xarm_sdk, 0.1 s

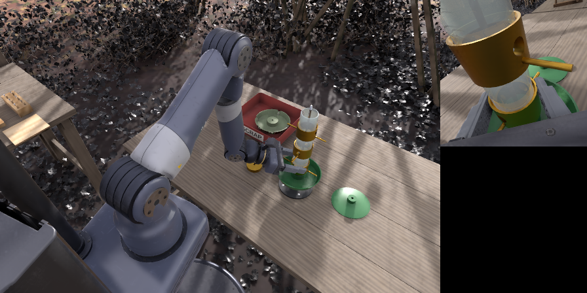R 494 -261 124, 39 -86 -34, -91 -41 1, 58. Base. Camera -187 -341 881, 61 34 -71, 43 -90 -6
arm.set_servo_cartesian([494.2, -261.2, 124.3, 179.1, -70.2, -64.8])
arm.set_gripper_position(445)
base.move(0.0, 0.0, 0.0)

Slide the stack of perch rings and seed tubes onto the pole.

arm.set_servo_cartesian([493.6, -260.8, 120.7, 179.1, -70.2, -64.9])
arm.set_gripper_position(334)
